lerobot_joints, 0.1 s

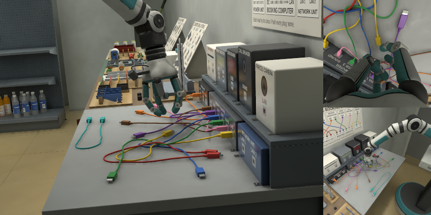R joints -36 59 70 -15 52 -31, 633 348 75, 13 -16 -98, 25 96 -12, 40, tips 0 28 100, 23 -8 146, 16 23 147, -17 22 147, -23 -8 147. Torso joints 710. Base. Camera 565 -905 379, 4 97 -23, 100 -6 -7
{"j1.pos": -35.5, "j2.pos": 59.1, "j3.pos": 69.6, "j4.pos": -15.0, "j5.pos": 51.5, "j6.pos": -30.9, "grip.pos": 26, "thumb_x.pos": 0.0, "thumb_y.pos": 28.3, "thumb_z.pos": 99.7, "index_x.pos": 22.8, "index_y.pos": -7.8, "index_z.pos": 146.4, "middle_x.pos": 16.4, "middle_y.pos": 23.2, "middle_z.pos": 146.7, "ring_x.pos": -16.6, "ring_y.pos": 22.5, "ring_z.pos": 147.1, "little_x.pos": -23.2, "little_y.pos": -7.7, "little_z.pos": 146.7, "t1.pos": 710.2, "forward.pos": 0.0, "left.pos": 0.0, "turn_left.pos": 0.0}

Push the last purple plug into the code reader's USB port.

{"j1.pos": -35.2, "j2.pos": 57.9, "j3.pos": 71.7, "j4.pos": -8.2, "j5.pos": 51.4, "j6.pos": -16.1, "grip.pos": 26, "thumb_x.pos": 0.0, "thumb_y.pos": 28.3, "thumb_z.pos": 99.6, "index_x.pos": 23.1, "index_y.pos": -7.8, "index_z.pos": 146.9, "middle_x.pos": 16.4, "middle_y.pos": 23.4, "middle_z.pos": 146.7, "ring_x.pos": -16.1, "ring_y.pos": 22.1, "ring_z.pos": 147.5, "little_x.pos": -23.2, "little_y.pos": -7.8, "little_z.pos": 147.3, "t1.pos": 710.2, "forward.pos": 0.1, "left.pos": 0.0, "turn_left.pos": 0.0}
